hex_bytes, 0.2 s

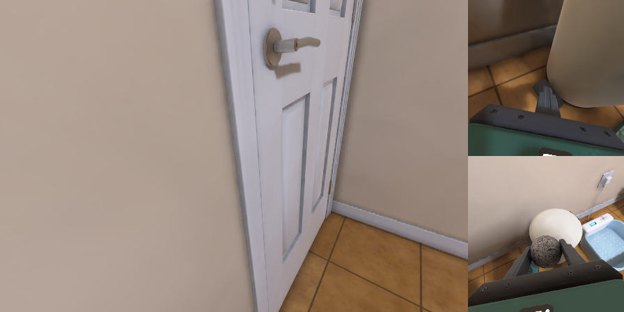R -610 411 -940, -35 75 57, 81 -6 58, 63. L -739 831 -928, -12 80 58, 98 0 21, 0. Base. Camera 929, -5 46 89, 99 12 0

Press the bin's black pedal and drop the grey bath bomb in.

800800800800800800785784822905800800800FFA800800800
